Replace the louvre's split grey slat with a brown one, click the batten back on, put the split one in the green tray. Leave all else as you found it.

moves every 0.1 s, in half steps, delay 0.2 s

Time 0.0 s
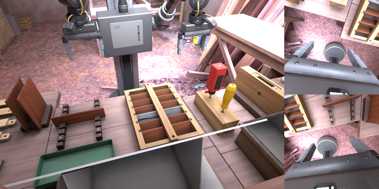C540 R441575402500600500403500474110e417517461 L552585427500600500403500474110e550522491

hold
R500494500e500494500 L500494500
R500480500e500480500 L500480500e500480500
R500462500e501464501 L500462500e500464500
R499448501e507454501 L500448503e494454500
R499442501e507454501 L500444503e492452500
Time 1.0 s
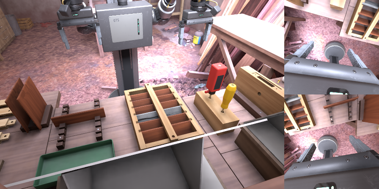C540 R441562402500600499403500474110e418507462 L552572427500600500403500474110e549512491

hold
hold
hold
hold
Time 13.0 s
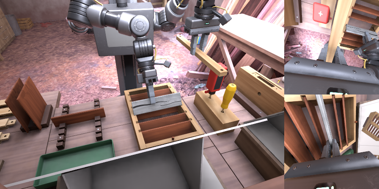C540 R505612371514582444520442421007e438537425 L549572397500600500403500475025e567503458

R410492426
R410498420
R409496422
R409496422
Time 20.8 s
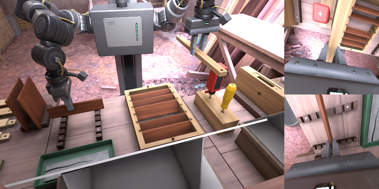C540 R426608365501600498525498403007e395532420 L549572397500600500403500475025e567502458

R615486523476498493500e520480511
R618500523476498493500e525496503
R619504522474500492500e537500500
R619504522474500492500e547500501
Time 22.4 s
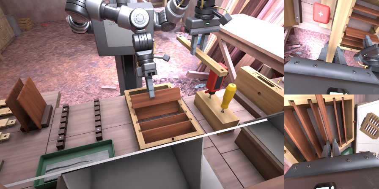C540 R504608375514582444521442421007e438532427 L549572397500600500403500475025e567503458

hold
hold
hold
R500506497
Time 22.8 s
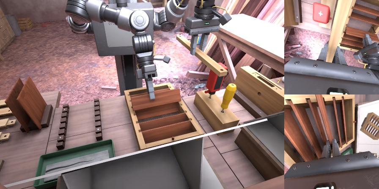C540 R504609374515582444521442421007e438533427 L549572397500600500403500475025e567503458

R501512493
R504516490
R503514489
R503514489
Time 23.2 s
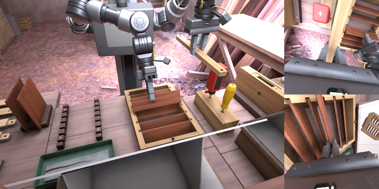C540 R505610373515582444521443421007e439534427 L549572397500600500403500475025e567503458

R503518489
R504528482500500500500
R507536476
R508542472
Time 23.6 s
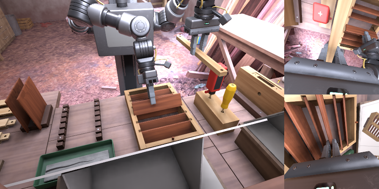C540 R505614371515582444521442421007e440537426 L549572397500600500403500475025e567503458

R508542472
R505534477
R504524484
R501512493
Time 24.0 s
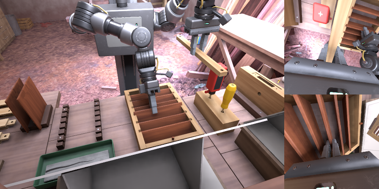C540 R507622365515582445521443421007e442544424 L549572397500600500403500475025e567503458

hold
hold
hold
R500502500500500500513
hold
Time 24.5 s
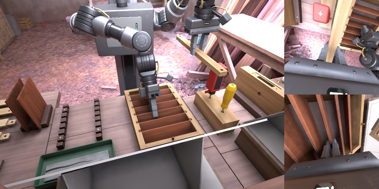C540 R507624364515582444521442421007e443547424 L549572397500600500403500475025e567503458

hold
hold
R497490506
R494474517
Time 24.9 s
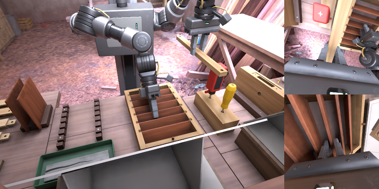C540 R507624364515582444521443421020e443547424 L549572397500600500403500475025e567503458

R490454530
R488436544
R481424551501498499509 L490502496
R469420554501496496500 L474508483
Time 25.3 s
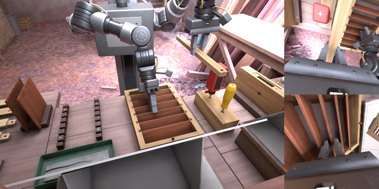C540 R506619368515582444521442421020e442543424 L549572397500600500403500475025e567503458

R449426548503494491527 L454516466
R428436542504492487500 L435522450501500501500
R413446532506490483525 L420526441
R404456526507486482500e346472491 L413528437503500500500
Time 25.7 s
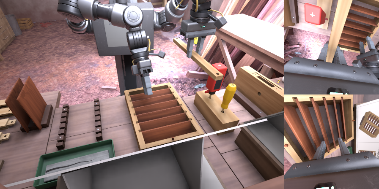C540 R499604378519581445521442421047e431531425 L543574393500600500403500475025e564504455

R401460523507486482524 L415530438503500500500
R400462525505486480500 L416534437
R403462525505486480522 L422542443501500501500
R407464523507486482500 L429556447e425550454
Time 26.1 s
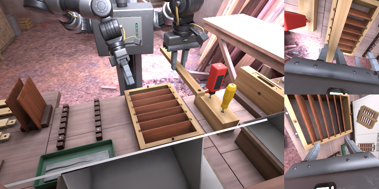C540 R481595383534580450521442421085e403525424 L527580381500600503403501474025e547509443

R420470519506488483512 L443572455e449554458
R438476515504490487500 L457582466e477554463
R462486510503494491500 L474592478500500503500
R484492504 L489594489
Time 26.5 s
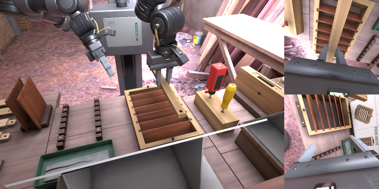C540 R464588387547576456520442421110e374528427 L513592371500600504403501475025e531519433

L499586496
L500566500
L501542501
L499518501
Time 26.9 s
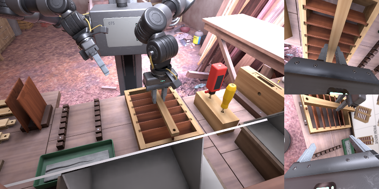C540 R461587388550575458520442421110e366530430 L511609369499600504403500475025e533530427

hold
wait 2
L501504499499500499500
L503510497497500497500
L503516497
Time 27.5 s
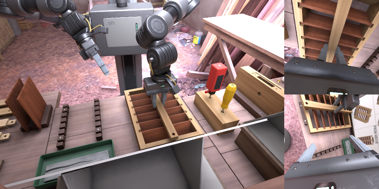C540 R461587388550575458520442421110e366530430 L511613369498600504403500475025e536533426

L501516499497498500500
L501518499
L501520499
L501522499
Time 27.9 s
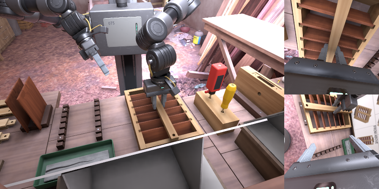C540 R461587388550575458520442421110e366530430 L511616369500600502403500474025e537534425

L501518499
L501520499e503520491
L501524499e504524490
L501526499
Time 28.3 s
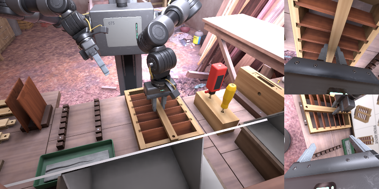C540 R461587388550575458520442421110e366530429 L511618369499600502403500474025e538536425

hold
hold
L501514499
L501504499
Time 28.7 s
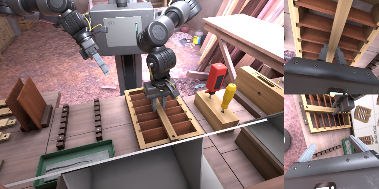C540 R461587389550575457520442421110e366530430 L511618369499600501403500474025e538537424

L501498499
L501494499
hold
hold
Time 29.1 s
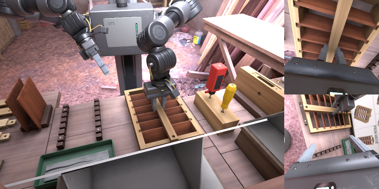C540 R461587388550575458520442421110e366530430 L511618369499600501403500474025e538537424

L500500500500500500500
hold
hold
hold
L500500500500500500511
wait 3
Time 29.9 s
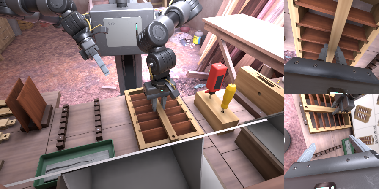C540 R461587388550575458520442421110e366530430 L511618369499600502403500474025e538537424

L500498500500500500511
L500484500
L501464499501500499519
L501442501
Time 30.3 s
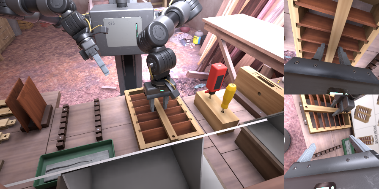C540 R461587388550575458520442421110e366530430 L511618369499600502403500474047e538537424

L497428506500500500516
L496422513
L495426520500500500503
L495440523
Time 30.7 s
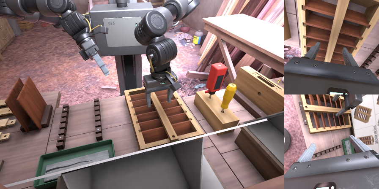C540 R461587388550576458520442421110e366530430 L511611369500600502403500474073e535532426

L495456520
L496476513
hold
hold
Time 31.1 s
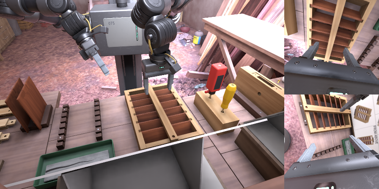C540 R461587388550575458520442421110e366530430 L510596373500600502403500474080e534525430

hold
L500500500
hold
hold
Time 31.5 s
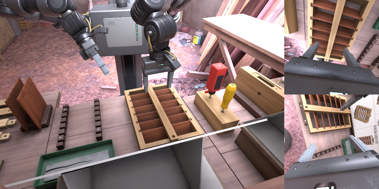C540 R461587388550576458520442421110e366530430 L510595373500600502403500474080e534524431

hold
hold
hold
hold
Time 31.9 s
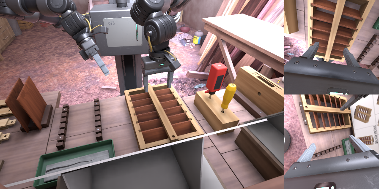C540 R461587388550575458520442421110e366530430 L510595373500600502403500474080e534524431

hold
hold
hold
hold
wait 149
done
